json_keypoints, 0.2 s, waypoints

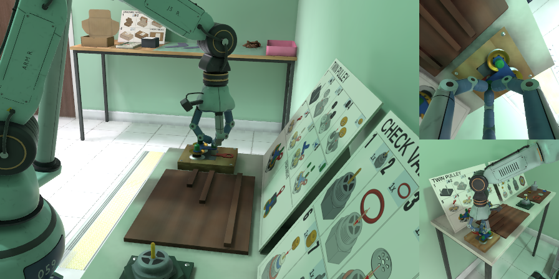R 372 232 52, 1 1 -100, -47 88 1, 8, tips 0 -11 133, 11 6 133, -11 6 133. Base. Camera 598 -665 397, -24 91 -34, 96 27 3
{"arm": {"points": [371.3, 230.2, 171.5, 378.8, 219.2, 51.4, 365.6, 243.8, 51.6], "thumb": [0.0, -11.1, 132.9], "index": [10.9, 6.5, 132.6], "middle": [-10.5, 6.0, 132.9]}, "base": [0.0, 0.0, 0.000]}

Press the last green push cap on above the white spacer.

{"arm": {"points": [371.3, 230.1, 166.5, 376.9, 222.7, 46.5, 367.5, 240.3, 46.6], "thumb": [0.0, 1.6, 123.8], "index": [-6.0, -2.8, 118.6], "middle": [7.4, -4.1, 116.9]}, "base": [-0.1, -0.1, 0.000]}
